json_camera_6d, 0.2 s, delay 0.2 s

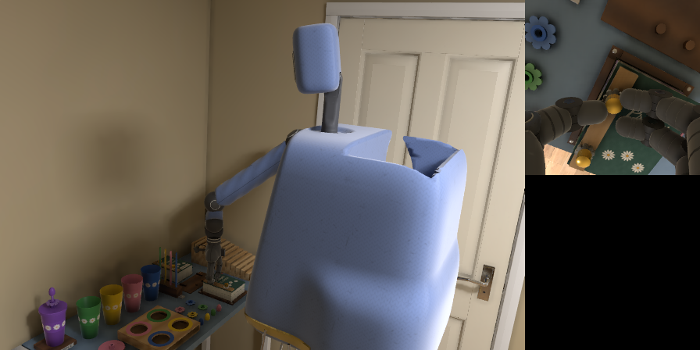R -216 459 1987, -5 97 25, 12 -24 96, 9, tips 0 -16 159, 15 16 161, -15 14 160. Base. Camera 1034, 6 -96 -26
{"arm": {"position": [-0.216, 0.459, 1.987], "rotation": [-0.991, -0.081, 0.107, 0.123, -0.244, 0.962], "gripper": 0.009, "thumb": [0.000, -0.016, 0.159], "index": [0.015, 0.016, 0.161], "middle": [-0.015, 0.014, 0.160]}, "base": [0.000, 0.000, 0.000]}

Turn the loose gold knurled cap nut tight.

{"arm": {"position": [-0.217, 0.460, 1.986], "rotation": [-0.973, -0.106, 0.207, 0.227, -0.232, 0.946], "gripper": 0.008, "thumb": [0.000, -0.018, 0.158], "index": [0.015, 0.017, 0.160], "middle": [-0.015, 0.008, 0.160]}, "base": [0.000, 0.000, 0.000]}
